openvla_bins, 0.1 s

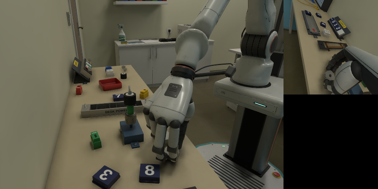R 87 149 520, 1 91 40, -54 35 -77, 34, tips 22 38 176, 34 90 177, 8 96 178, -14 61 80, -31 60 72. Camera 366, -1 -92 -40

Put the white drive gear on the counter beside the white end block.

128 128 128 128 128 128 62 128 124 129 128 130 128 128 131 129 128 128 128 128 128 128
